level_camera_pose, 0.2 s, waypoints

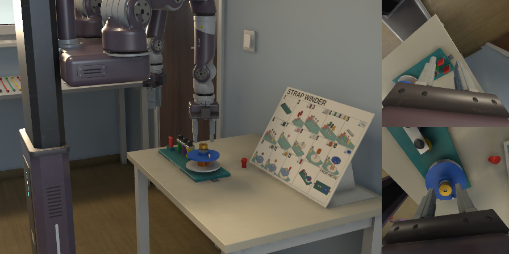R 41 521 1645, -1 100 0, 99 1 11, 44. L -137 460 1869, 0 100 -1, 34 1 94, 41. Base. Camera 629, 0 28 96, 100 0 0
R510630661499600500599501511044 L466615717500600499534501594041 B500500500

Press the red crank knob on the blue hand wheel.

R511628661499600500598501521044
